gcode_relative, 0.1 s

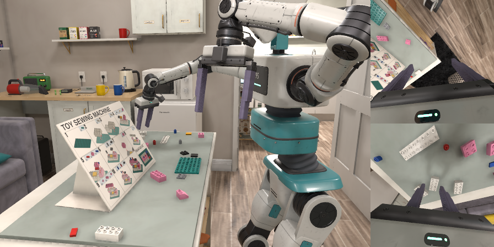R 586 -511 909, 22 -25 -94, 75 66 0, 49. L 353 312 1145, 15 13 -98, -68 73 0, 128. Base. Camera 525 1069 1303, -10 -97 -24, -99 11 -2

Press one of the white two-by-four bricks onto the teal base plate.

T1 G91 G1 X7.4 Y-5.6 Z-6.9 A-0.5 B-0.4 C-0.3 S48.8
